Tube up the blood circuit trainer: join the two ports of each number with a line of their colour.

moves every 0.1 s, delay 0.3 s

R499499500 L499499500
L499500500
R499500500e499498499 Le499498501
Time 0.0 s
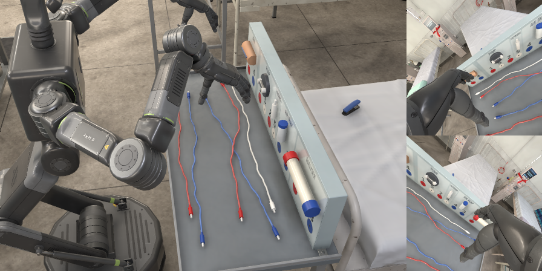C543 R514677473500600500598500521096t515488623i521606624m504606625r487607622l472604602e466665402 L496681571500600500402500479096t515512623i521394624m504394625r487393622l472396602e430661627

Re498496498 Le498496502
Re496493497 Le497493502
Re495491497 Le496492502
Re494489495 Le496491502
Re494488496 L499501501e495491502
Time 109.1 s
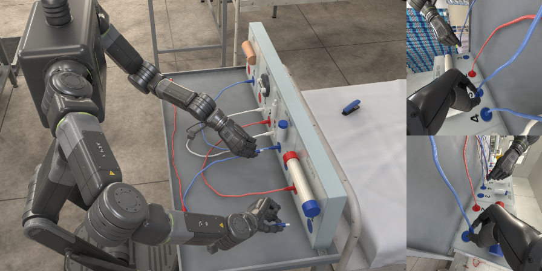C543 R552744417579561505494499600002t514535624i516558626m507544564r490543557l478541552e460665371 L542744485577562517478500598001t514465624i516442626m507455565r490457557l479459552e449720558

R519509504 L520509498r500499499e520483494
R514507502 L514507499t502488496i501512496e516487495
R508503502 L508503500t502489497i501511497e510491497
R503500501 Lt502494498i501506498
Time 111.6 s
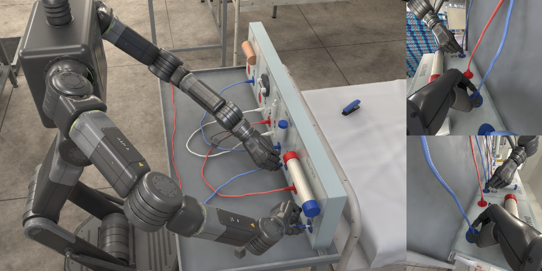C543 R567752420576564509489499599002t514535624i516558626m507544564r490543557l478541552e475671383 L559751479575565513484500599001t514465624i516442626m506456565r490458558l478459552e468704554

Rt501508498i502491497m500500501r500500501l501500501 L503499502t500492498i502509497
Rt501509497i502490496r500500501 L502499502t500490497i502510496m500499499r500500499
Rt500511497i502488496m500500499r500500499l500501500 Lt500489497i502511496l501499499
Rt500512496i501488496 Lt500487496i502512496r499499498
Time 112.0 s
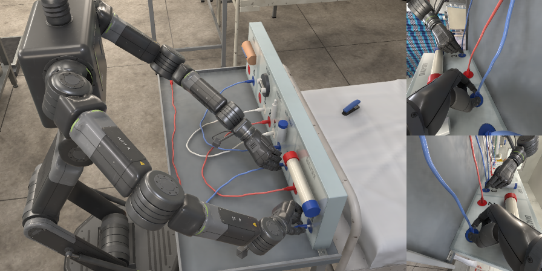C543 R568751421576564509489499599002t514535624i516558626m507544564r490543557l478541552e476672384 L560751479574566512484500599001t515465624i516442626m506456565r490458558l478459552e470702554

Rt501514495i502487495l500500499 Lt500485495i502513495m500500499l500499499
Rt501516495i502484494 Lt500484495i502515494
R501499502i503484494m500501499r500501499 Le503496500
R502499502t501516495
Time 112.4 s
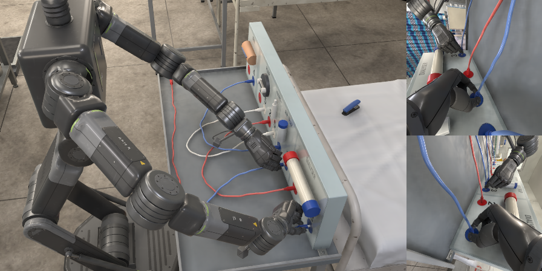C543 R568751421576564509489499599002t514535624i516557626m507544564r490543557l478542552e476672384 L560751480574566512484500599001t515465624i517443625m506455564r490458557l479458551e470701554

R503498502 L503499502
R503498502 L504499502e506492499
R503498502 L504498502e507490499
R504499502 L504498502e506491499
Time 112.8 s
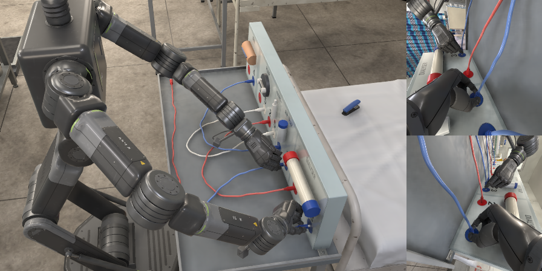C543 R569751421576564509489499599002t514535624i517557626m507545563r490543556l478541551e476672384 L560751480574566512484500599001t514465624i517443625m506455563r489457556l478458551e471700554

L504499502e505493498
R504499502
hold
hold
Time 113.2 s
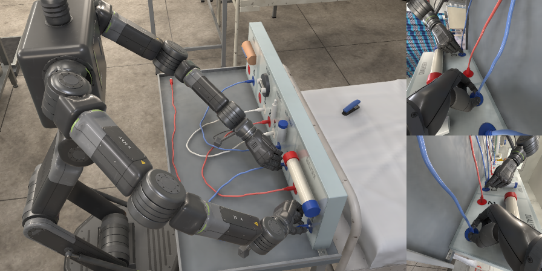C543 R569751421576564509489499599002t514535624i517557626m507545563r490543556l478541551e477672385 L561751480574566512484500599001t514465624i517443625m506455563r489457556l478458551e473698555

hold
R502500502t501508497i501492497 L502501502t500492498i500508498
R500501501t499500500i500499500 L501502503t500501500i500501500
R499501501t500499500i500501500 L500502503i500499500
R498500501t500499500i500502500 L499500502t500502500i500499500
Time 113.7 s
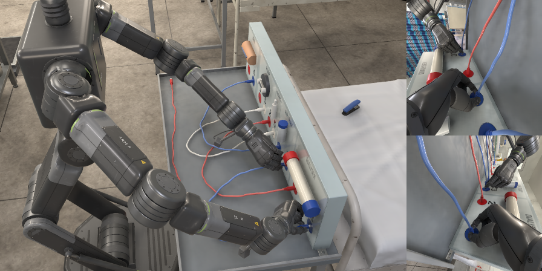C543 R569751421576564509489499599002t514535624i517557626m507545563r490543556l478541551e477672385 L561751480574566512484500599001t514465624i517443625m506455563r489457556l478458551e473697555

Rt501498500i500502500 Lt500502500i500498500
R497499501t501498500i500503500 L497499501t500503500i500498499
R494499500501500498500t501495500i499506500m500498503r500498503l500499502 L494500501499500498500t501504500i500495499m500500503r500502503l501502502
R491498499502499496500m500499506r500499503l501498505 L491499500498501495500i499495499m500500505r500501503l500501503
